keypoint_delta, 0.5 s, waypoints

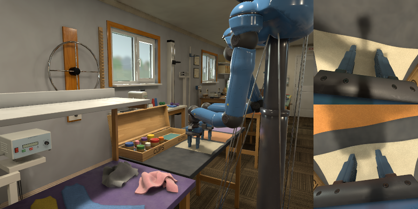R 351 418 1458, 0 100 0, 81 0 -58, 43. L 234 418 1294, 0 100 0, -82 0 58, 43. Base. Camera 441, 0 12 99, 100 1 0

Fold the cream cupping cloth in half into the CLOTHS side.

R500509500500501500500501500 L500510500500501501500501501 B500500500
